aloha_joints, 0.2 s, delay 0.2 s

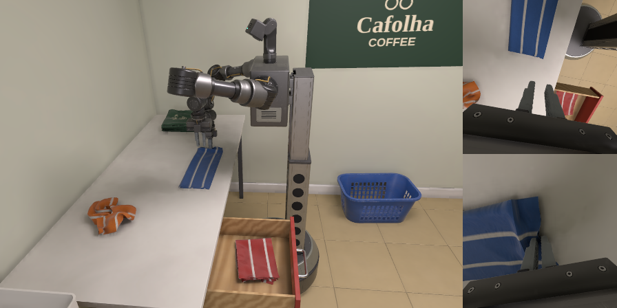R joints 80 31 -122 106 -50 -17 -20, 430 -211 816, 1 10 -100, 0 -100 -10, 8. L joints 115 41 -113 143 -71 7 -81, 361 262 1072, 0 0 -100, -100 0 0, 20. Torso joints 824. Base. Camera -4 1602 1723, 14 -88 -46, -99 -14 -4
[2.010, 0.717, -1.978, 2.497, -1.243, 0.116, -1.410, 0.18, 1.389, 0.537, -2.137, 1.842, -0.865, -0.295, -0.347, 0.07, 0.824, 0.000, 0.000, 0.000]

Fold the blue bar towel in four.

[2.010, 0.715, -1.977, 2.494, -1.243, 0.119, -1.412, 0.18, 1.380, 0.530, -2.135, 1.830, -0.860, -0.288, -0.348, 0.07, 0.823, 0.000, 0.000, 0.000]
